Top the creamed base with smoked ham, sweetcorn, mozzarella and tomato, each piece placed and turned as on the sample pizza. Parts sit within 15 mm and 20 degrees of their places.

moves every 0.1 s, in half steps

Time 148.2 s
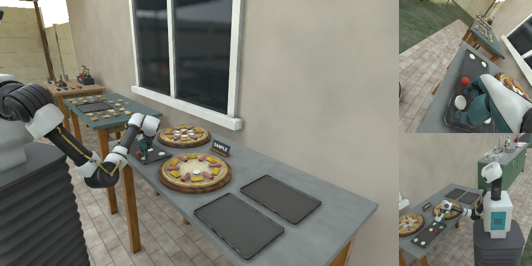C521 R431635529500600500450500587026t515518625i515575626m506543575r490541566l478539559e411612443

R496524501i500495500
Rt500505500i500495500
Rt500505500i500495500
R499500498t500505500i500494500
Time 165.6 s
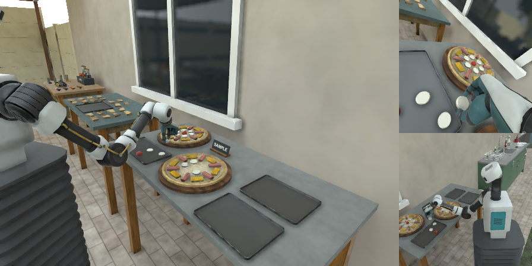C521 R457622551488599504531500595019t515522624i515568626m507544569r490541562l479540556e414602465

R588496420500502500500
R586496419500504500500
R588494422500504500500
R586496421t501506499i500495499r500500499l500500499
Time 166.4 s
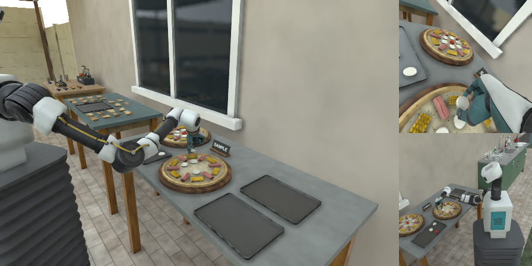C521 R493622520488599505535500594019t515522624i515568626m507544569r490541561l478540555e439590436

R579510426
R565522439
R544534459
R521540478
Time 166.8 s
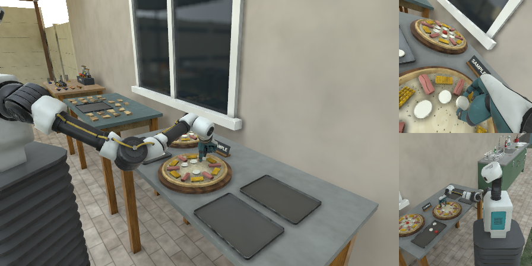C521 R507627507487599505536500593019t515522624i515568626m507544569r490541561l478540555e444584431

R504534493
R499524498
R498510500
hold
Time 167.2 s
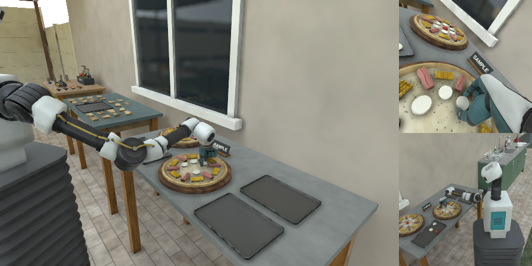C521 R508632507488599505536500593019t515522624i515568626m507544569r490541561l478540555e443586433

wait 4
R494494499
hold
hold
hold
R498496500t500504499i501496499
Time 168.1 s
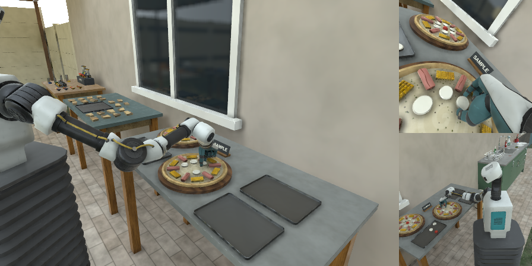C521 R507632507488599505536500593019t515522624i515568626m507544569r490541561l478540555e443586432

R498498500t500501500i500499500
R496496499t500499500i500501500
R496492499t500497500i500503500
R494474499t500495500i500505500
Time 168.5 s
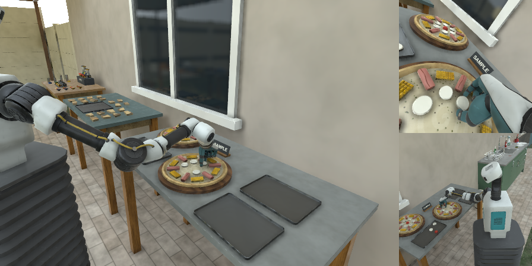C521 R507632507488599505536500593022t515520624i515569626m507544569r490541561l478540555e443586432

R489456502t500494500i500509500m500500502r500500502l500500502
R467448517499502498500t500498500i500506500m500500504r500499503
R439452535499504498500t500499500i500504500m499500504r500499503l500500502
R415466550499506496500m499500503r500500502l500500502
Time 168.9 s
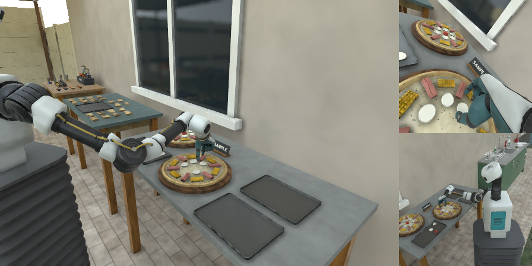C521 R502624510489599504537500593030t515516624i515577626m507544572r490540563l478540557e443586430

R405478556499506496500r500500502
R400490559499506496500m500500501r500500502
R400494561499506496500l501500501
R400496561499506496500m500500501
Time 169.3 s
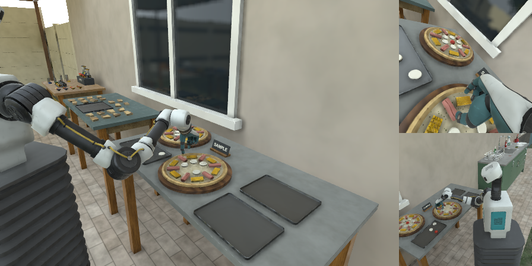C521 R484621522492600504541500591030t515516624i515578626m506544574r490540566l478540558e435596434

R400496561497506495500
R400498559497506497500l500499501
R398498561497504497500
R400498559497504495500
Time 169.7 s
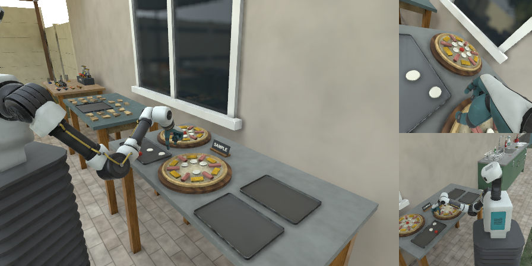C521 R464621534495600502545500589030t515516624i515578626m506544574r490540566l478539560e419606449

R402498559497506495500
R402504559499506496500
R403510558499506496500
R413518550497504495500
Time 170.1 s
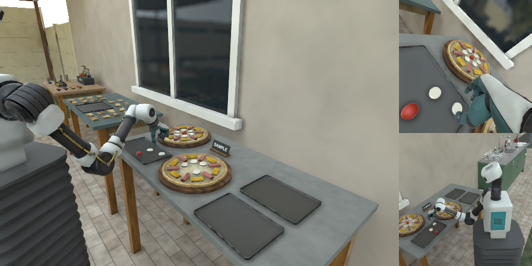C521 R445623546498600501548500588030t515516624i515578626m506544574r490540566l478539560e398611464

R429520541497504495500
R445522533
R460520524500502498500
R472512514
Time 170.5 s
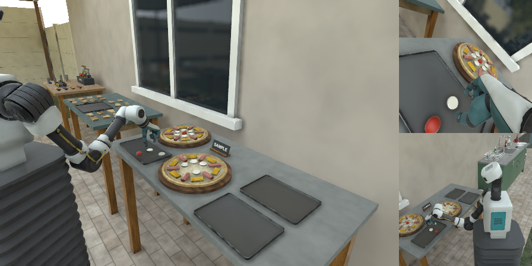C521 R435627553500600500550500587030t515516624i515578626m506544574r490540566l478539560e384610470

R484506507500502500500
R491500502
hold
hold
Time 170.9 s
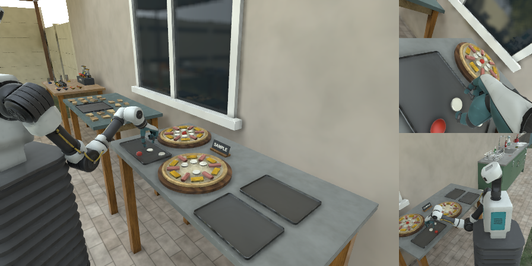C521 R432629554500600500551500586030t515516624i515578626m506544574r490540566l478539560e382610471

hold
R498520500
R500542500t500505500i500494500
R500550498
R499534498t500505500i500494500
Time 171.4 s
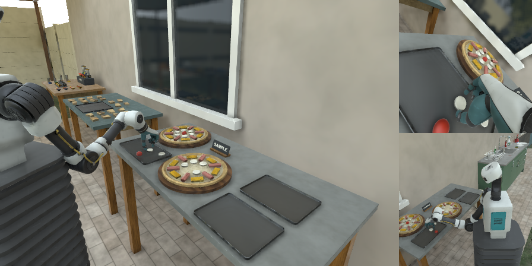C521 R432635555500600500551501586025t515519624i515574626m506544574r490540566l478539560e382612469

R499516498t500504500i500494500
Rt500504500i500494500
Rt500504500i500493500
R496500499t500502500i500496499
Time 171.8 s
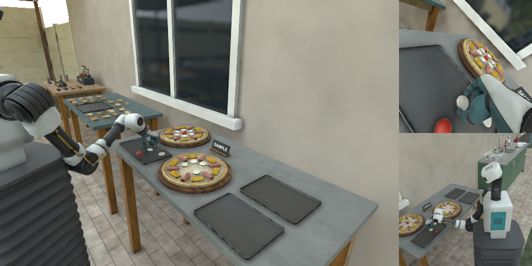C521 R432637555500600500551500586020t515522625i515570626m506544574r490540566l478539560e382612468

Rt500504499i501494498m500500498r500501498l501501498
R496492499m500500497r500500497
R497478497t500506499i500493499m500500497r500500497l501500497
R504454493500502498500t500507499i500494499m500500497r500500497l500500498
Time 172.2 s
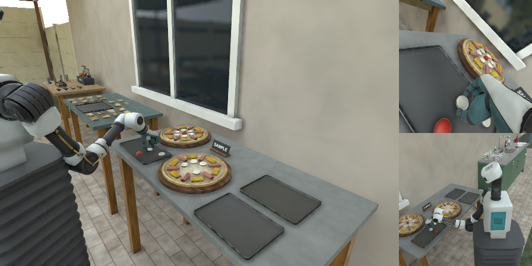C521 R432636554500600500551500586019t515522624i515568625m506544571r490540563l479539557e382612468

R512432482500506498500m500500497l500500498
R529426464500514500500
R551436438500524500500
R568458417500532500500
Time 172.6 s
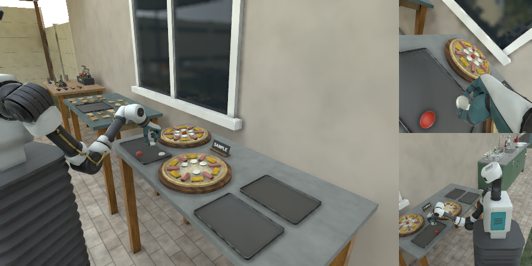C521 R440623546500600500561500579018t515523624i515568625m506544569r490540561l479540555e386611468

R577476407500536500500
R577490407498538500500
R577494407498538500500
R577496407500538500500
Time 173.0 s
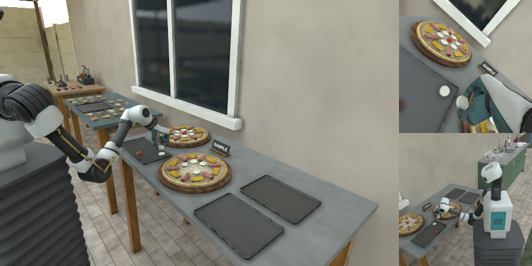C521 R455622527500600500579500561018t515523624i515568625m506544569r490540561l479540555e399614455

R579496405500538500500
R577496405500538500500
R577496407498538500500
R577498407498536500500
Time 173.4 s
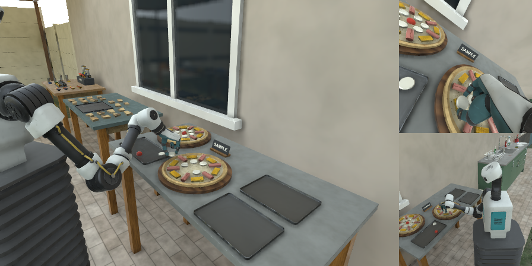C521 R469621511500600500591500542018t515523624i515568625m506544569r490540561l479540555e416611436

R577500407498536500500
R571508414500534500500
R560520428500530500500
R540534452500520498500
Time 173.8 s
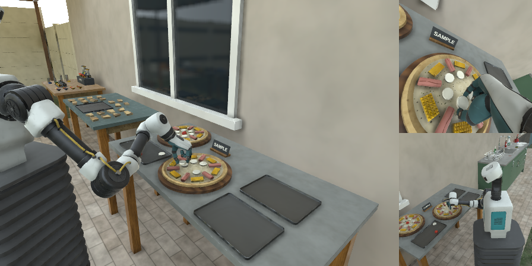C521 R485625492500600500598500518018t515523624i515568625m506544569r490540561l479540555e430600417

R520542476500512498500
R506538493
R498524500
R498510500
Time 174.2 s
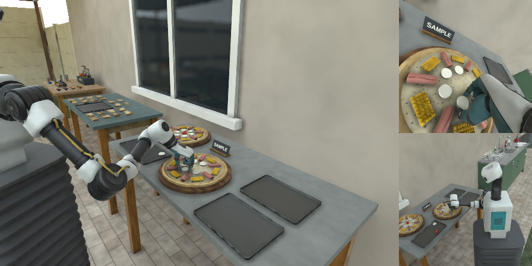C521 R486632490500600500599500515018t515523624i515568625m506544569r490540561l479540555e428601414

R498502500
hold
hold
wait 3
R500498502
